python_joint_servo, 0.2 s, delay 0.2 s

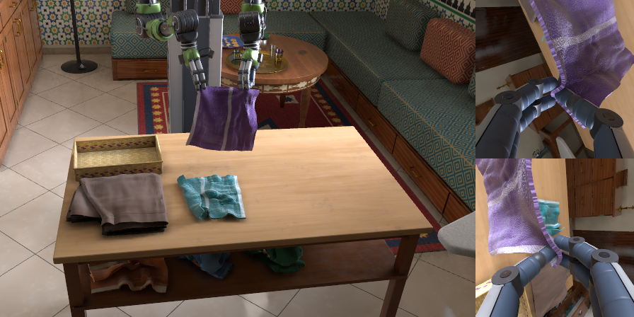R joints -20 -1 116 4 -103 15, 538 -61 307, 75 17 -64, 65 -1 76, 0, tips 0 -6 147, 12 7 148, -12 7 148. L joints -15 -2 116 -10 -101 -22, 551 102 306, 71 -28 -64, -46 50 -73, 0, tips 0 9 146, 12 -5 148, -12 -5 147. Torso joints 804. Base. Camera 2204 -293 1036, -83 19 -52, 19 98 5
right.servo_j([-0.346, -0.026, 2.025, 0.076, -1.801, 0.259])
right.gripper.move(0.000)
right.move_thumb(0.000, -0.006, 0.147)
right.move_index(0.012, 0.007, 0.148)
right.move_middle(-0.012, 0.007, 0.148)
left.servo_j([-0.264, -0.032, 2.025, -0.171, -1.768, -0.382])
left.gripper.move(0.000)
left.move_thumb(0.000, 0.009, 0.146)
left.move_index(0.012, -0.005, 0.148)
left.move_middle(-0.012, -0.005, 0.147)
torso.move(0.804)
base.move(0.000, 0.000, 0.000)

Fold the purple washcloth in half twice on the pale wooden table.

right.servo_j([-0.345, -0.026, 2.025, 0.076, -1.801, 0.258])
right.gripper.move(0.001)
right.move_thumb(0.000, 0.006, 0.142)
right.move_index(0.012, -0.001, 0.144)
right.move_middle(-0.012, -0.002, 0.144)
left.move_thumb(0.000, 0.001, 0.143)
left.move_index(0.012, 0.003, 0.144)
left.move_middle(-0.012, 0.000, 0.145)
